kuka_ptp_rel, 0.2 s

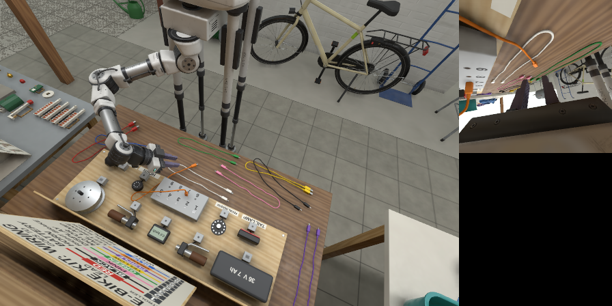R joints 51 80 -96 104 -52 81 -87, 608 135 882, -54 54 -65, -71 -71 0, 27. Torso joints 640. Base. Camera 970 473 1658, -54 -16 -83, -40 91 9

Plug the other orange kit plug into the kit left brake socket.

PTP_REL {A1 0.05, A2 -0.52, A3 -0.62, A4 -0.24, A5 -0.57, A6 -0.24, A7 -0.48}
